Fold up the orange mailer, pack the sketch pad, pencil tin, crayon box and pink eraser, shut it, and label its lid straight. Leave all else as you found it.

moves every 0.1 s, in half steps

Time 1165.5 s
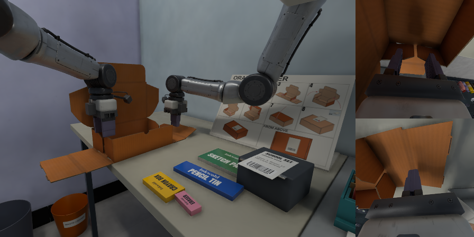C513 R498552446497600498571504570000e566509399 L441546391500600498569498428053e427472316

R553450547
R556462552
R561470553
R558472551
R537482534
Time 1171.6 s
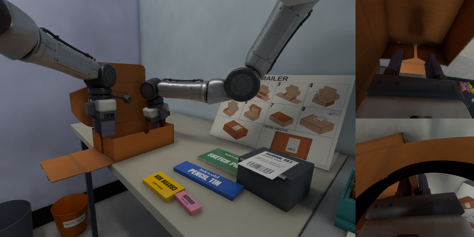C513 R482557432514598515569480569018e551505393 L440546391499600499569499428053e427472316

R506504499
R503512497
R503522497
R503532495
R505538495
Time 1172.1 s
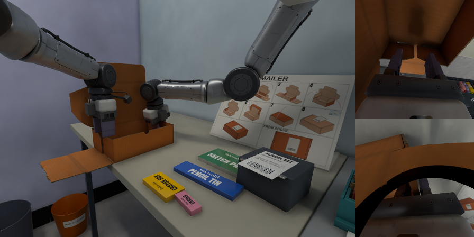C513 R482559432514598515569480569020e551505393 L440546391499600498569499428053e427472315

R504534493
hold
hold
R506520492503500495500
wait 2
R509522494501500498510 L500488484499498496500e489488490
R511526495500502498507 L490460476499492496500e478474477
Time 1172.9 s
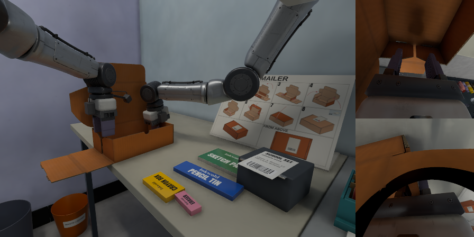C513 R482560432513598514569481569019e550505393 L440544389500600498570499429054e427471315

L467458461499466496500
L448476449500438498482
R511522495 L439498437500420498500
R509520494500500500487 L436506434500418498500
R506510490494500508500 L438514435500418498500
